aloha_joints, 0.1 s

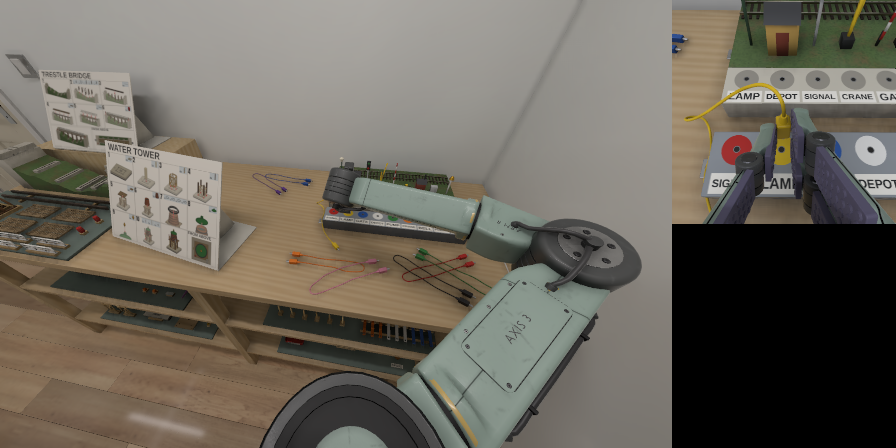R joints 53 102 -88 122 -126 72 79, 810 59 107, 74 -1 -67, -1 -100 0, 11. Torso joints 618. Base. Camera 238 13 534, 72 11 -68, 15 -99 0
[0.930, 1.776, -1.530, 2.132, -2.194, 1.255, 1.381, 0.09, 0.618, 0.000, 0.000, 0.000]

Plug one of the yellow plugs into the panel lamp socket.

[0.925, 1.750, -1.567, 2.144, -2.244, 1.250, 1.404, 0.00, 0.618, 0.000, 0.000, 0.000]
